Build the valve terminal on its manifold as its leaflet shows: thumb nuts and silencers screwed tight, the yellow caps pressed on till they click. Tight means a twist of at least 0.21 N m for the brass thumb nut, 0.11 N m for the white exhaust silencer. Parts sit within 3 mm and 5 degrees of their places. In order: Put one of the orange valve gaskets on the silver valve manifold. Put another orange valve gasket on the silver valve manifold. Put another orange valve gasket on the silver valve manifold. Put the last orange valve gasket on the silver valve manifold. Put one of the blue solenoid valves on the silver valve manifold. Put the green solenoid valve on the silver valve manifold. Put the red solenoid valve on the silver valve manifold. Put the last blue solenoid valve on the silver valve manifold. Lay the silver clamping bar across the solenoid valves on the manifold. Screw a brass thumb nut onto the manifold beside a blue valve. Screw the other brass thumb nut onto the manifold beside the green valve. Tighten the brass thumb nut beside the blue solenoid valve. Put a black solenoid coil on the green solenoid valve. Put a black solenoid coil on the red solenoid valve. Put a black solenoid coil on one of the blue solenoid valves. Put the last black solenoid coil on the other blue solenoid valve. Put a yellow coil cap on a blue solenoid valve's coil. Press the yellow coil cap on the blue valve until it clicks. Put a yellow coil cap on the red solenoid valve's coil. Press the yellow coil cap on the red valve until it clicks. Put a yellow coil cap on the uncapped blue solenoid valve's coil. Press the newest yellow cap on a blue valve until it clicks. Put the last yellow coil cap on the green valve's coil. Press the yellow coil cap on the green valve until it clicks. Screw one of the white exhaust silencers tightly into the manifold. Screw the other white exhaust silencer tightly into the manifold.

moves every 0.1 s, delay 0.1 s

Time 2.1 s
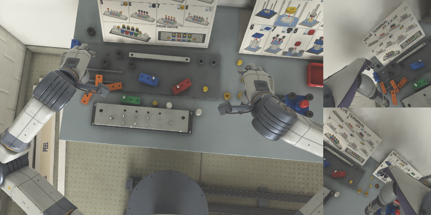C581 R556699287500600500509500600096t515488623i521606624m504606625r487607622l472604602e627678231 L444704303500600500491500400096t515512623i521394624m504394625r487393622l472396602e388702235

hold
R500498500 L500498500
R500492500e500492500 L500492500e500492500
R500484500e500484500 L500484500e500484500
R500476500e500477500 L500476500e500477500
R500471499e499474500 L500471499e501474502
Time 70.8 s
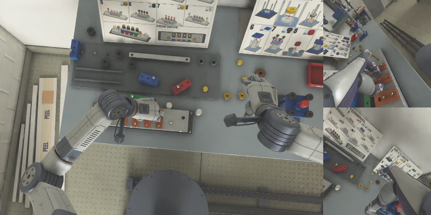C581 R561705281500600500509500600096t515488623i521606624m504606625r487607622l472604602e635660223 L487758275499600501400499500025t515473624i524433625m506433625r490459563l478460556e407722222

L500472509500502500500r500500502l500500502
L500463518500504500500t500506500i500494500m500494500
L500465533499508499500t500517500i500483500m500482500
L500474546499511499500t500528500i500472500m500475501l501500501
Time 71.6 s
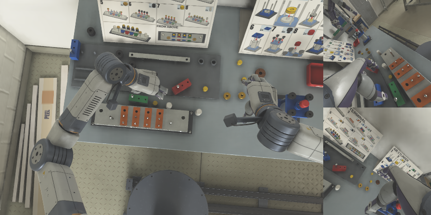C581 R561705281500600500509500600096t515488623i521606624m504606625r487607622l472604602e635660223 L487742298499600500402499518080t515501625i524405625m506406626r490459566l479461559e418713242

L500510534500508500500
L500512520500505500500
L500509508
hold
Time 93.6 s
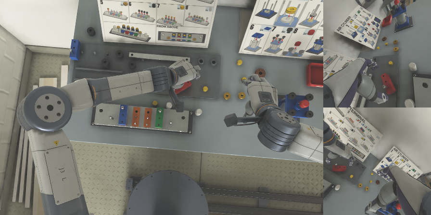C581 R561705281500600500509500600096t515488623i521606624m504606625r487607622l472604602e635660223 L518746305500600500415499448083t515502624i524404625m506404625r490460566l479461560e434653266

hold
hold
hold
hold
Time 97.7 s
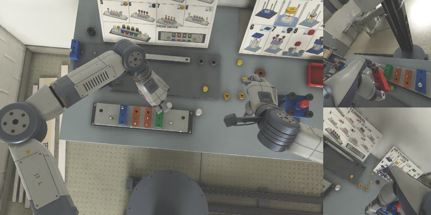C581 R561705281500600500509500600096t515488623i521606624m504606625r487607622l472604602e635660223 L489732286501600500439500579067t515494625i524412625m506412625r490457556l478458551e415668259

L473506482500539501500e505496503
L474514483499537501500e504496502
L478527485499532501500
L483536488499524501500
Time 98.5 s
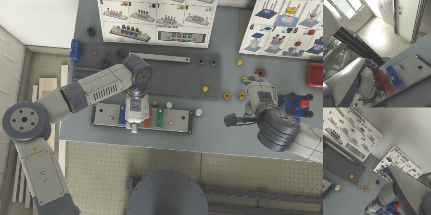C581 R561705281500600500509500600096t515488623i521606624m504606625r487607622l472604602e635659223 L475746276500600500508500600067t515494625i524412625m506412625r490457556l478458551e417672260

hold
L500499500
hold
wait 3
L501501500500500501500
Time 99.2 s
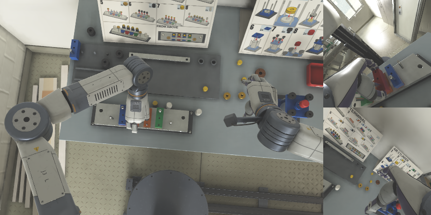C581 R561705281500600500509500600096t515488623i521606624m504606625r487607622l472604602e635659223 L475747276500600500508500600067t515494625i524412625m506412625r490457556l478458551e417673260

L501503500
L501505500
L500506500
L500506500
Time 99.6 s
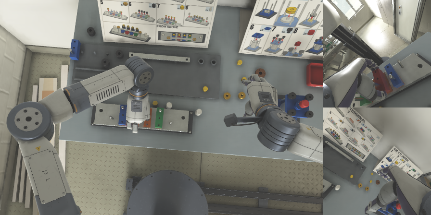C581 R561705281500600500509500600096t515488623i521606624m504606625r487607622l472604602e635659223 L475749276499600500508500600067t515494625i524412625m506412625r490457556l478458551e418673260

L499506500
L500506500
L500506500
L500505500e501498501
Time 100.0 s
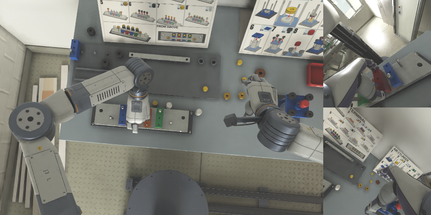C581 R561705281500600500509500600096t515488623i521606624m504606625r487607622l472604602e635659223 L475751276499600500508500600067t515494625i524412625m506412625r490457556l478458551e419675260

L500505500
L500504500
L500504500
hold
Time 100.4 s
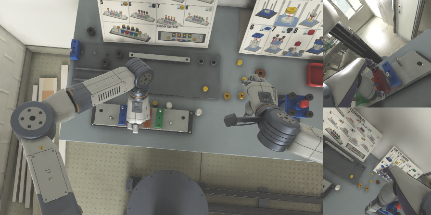C581 R561705281500600500509500600096t515488623i521606624m504606625r487607622l472604602e635660223 L475753276499600500508500600067t515494625i524412625m506412625r490457556l478458551e419675260

hold
L500502500
hold
Lt503477498i500512500m499511499
Lt501490500i500505500m500505500
Lt500501500i500499500m500499500
Lt500503500i500497500m500497500
Lt500504500i500496500m500496500
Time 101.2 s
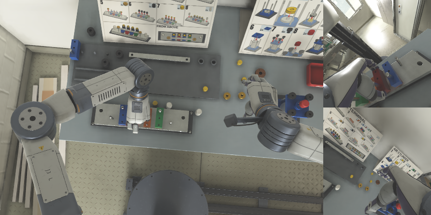C581 R561705281500600500509500600096t515488623i521606624m504606625r487607622l472604602e635660223 L475753276499600500508500600069t515495624i524411625m506411625r490457556l478458551e419675260

Lt500504500i500496500m500496500
L500499500r500501501l500501501
L500494499r500501502
L500486500t500503500i500498500m500498500r500502506l501502505
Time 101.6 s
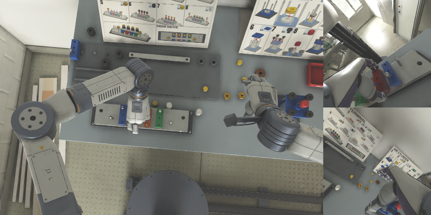C581 R561705281500600500509500600096t515488623i521606624m504606625r487607622l472604602e635660223 L475753276499600500508500600078t515499624i524407625m506407625r490458556l478459551e419675260

L497472503500496500500i500497500m500498500r500501504l501501504
L493458508500490500500m500498500r500501507l501501506
L486457516500480500500e480479492
L480467522500470500500r500501504l500501504e477484489
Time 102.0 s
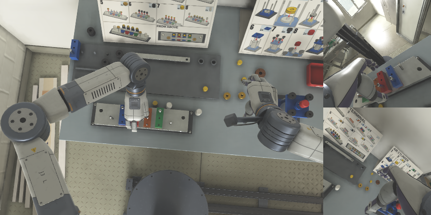C581 R561705281500600500509500600096t515488623i521606624m504606625r487607622l472604602e635660223 L473742278499600500500500600083t515502624i524404625m506405625r490459563l479460557e416671259

L476483526500464500500r500500502l500500502e475492486
L474494528500463500500l500500501e476499485
L474500529500462500500e477502484
L475501528501462500500e478502484
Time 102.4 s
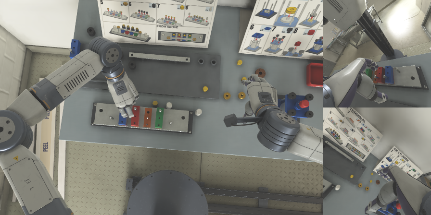C581 R561705281500600500509500600096t515488623i521606624m504606625r487607622l472604602e635660223 L464735288499600500455500589083t515502624i524404625m506404625r490460566l479461559e407667254

L476502527501462500500e480502485
L475502527501463500500e482501486
L475502528501463500500e482501484
L474502528501462500500e483500485
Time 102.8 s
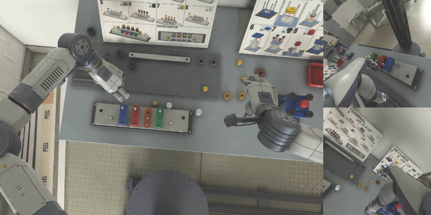C581 R561705281500600500509500600096t515488623i521606624m504606625r487607622l472604602e635660223 L454736298499600499417499556083t515502624i524404625m506404625r490459566l479461559e400668249

L475501528501462500500e484500485
L475501528501463500500e486500487
L475502528501463500500e487499487
L475502528501463500500e488497487
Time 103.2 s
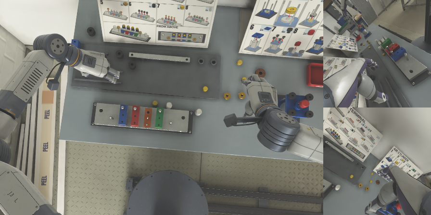C581 R561705281500600500509500600096t515488623i521606624m504606625r487607622l472604602e635660223 L445736309499600500400499509083t515502624i524404625m506404625r490459566l479461559e394668243

L475501528501462500500
L475502527501462500500
L476502527501463500500
L476501528501463500500
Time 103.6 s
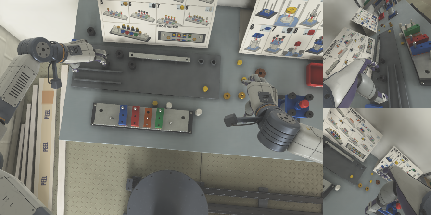C581 R561705281500600500509500600096t515488623i521606624m504606625r487607622l472604602e635660223 L435737320499600499409499460083t515502624i524404625m506404625r490459566l479461559e390667239

L476501528501463500500e498490499
L475501528501462500500
L475502528501462500500
L475503528500462501500
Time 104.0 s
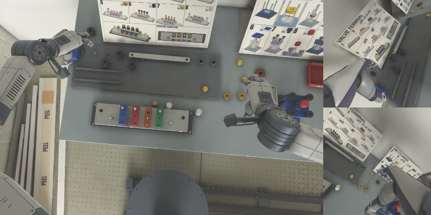C581 R561705281500600500509500600096t515488623i521606624m504606625r487607622l472604602e635660223 L425737331500600500439500421083t515502624i524404625m506404625r490459566l479461559e389664238

L476508527500463501500
L478513526500465501500
L483519520501473501500
L490520512501485501500
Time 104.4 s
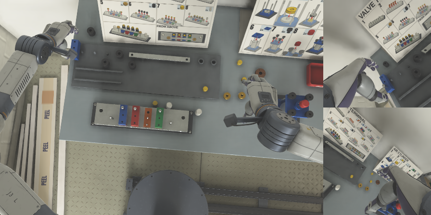C581 R561705281500600500509500600096t515488623i521606624m504606625r487607622l472604602e635660223 L416741341501600499483500401083t515502624i524404625m506404625r490459566l479461559e393661242

L496516505500494501500
hold
hold
hold
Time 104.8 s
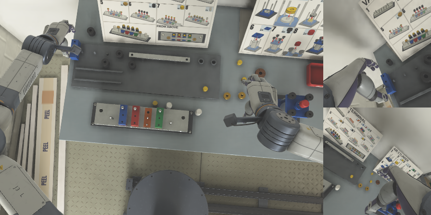C581 R561705281500600500509500600096t515488623i521606624m504606625r487607622l472604602e635660223 L414746343500600500492500400083t515502624i524404625m506404625r490459566l479461559e396662246

hold
hold
L500509500
L500518500
L500530500
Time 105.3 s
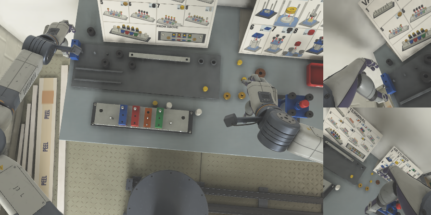C581 R561705281500600500509500600096t515488623i521606624m504606625r487607622l472604602e635660223 L414746343500600500492500400083t515502624i524404625m506404625r490459566l479461559e396663246

L500533501
L500531500
L500521500t500494500i499506500m500506500
L500511500t500488500i499512500m500512500
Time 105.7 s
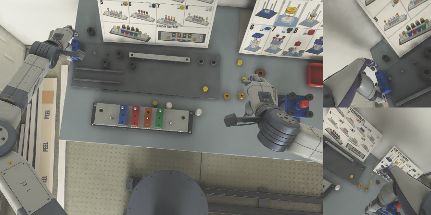C581 R561705281500600500509500600096t515488623i521606624m504606625r487607622l472604602e635660223 L414758343500600499492499400083t515502624i524404625m506404625r490459566l479461559e399670248

L500505500i500512500m500512500
Lt500498500i500501500m500501500
Lt500490500i500502500m500502499r500500498l500500499
Lt501480500i499506501m500506499r500500497l501500497
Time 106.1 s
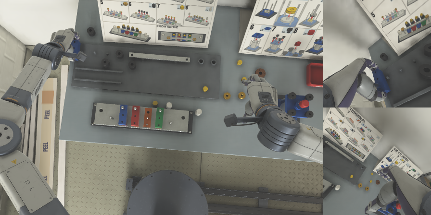C581 R561705281500600500509500600096t515488623i521606624m504606625r487607622l472604602e635660223 L414761343500600500492500400069t515496624i524412625m506412626r490459566l479461559e400672249

Lt501476499i499509500m500510499
Lt501478499i499510500r500500497
Lt501477497i499513499m500513498r500500497l501500498
Lt501477498l500500498
Lr500500497l500500498
